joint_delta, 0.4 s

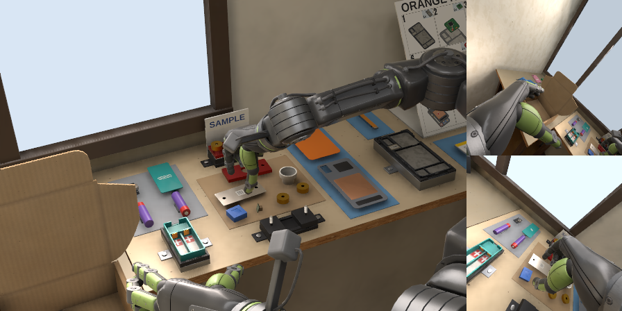R joints 98 7 -93 82 53 -83 90, 583 47 95, 15 4 -99, 97 -18 14, 29, tips 15 15 125, 15 74 126, 6 43 74, -10 40 67, -21 39 60. L joints -18 53 94 142 89 -90 88, 275 405 289, 76 -53 -38, -60 -80 -9, 96, tips 15 12 123, 21 -106 124, 4 -106 125, -13 -107 122, -28 -104 102. Torso joints 273. Base. Camera -271 795 900, 63 -54 -56, -67 -74 -4

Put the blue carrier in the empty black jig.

R481477480455518515480488t501512498i501490498m500500499r500500498l500500499 L500501500499500500500500 B500500500
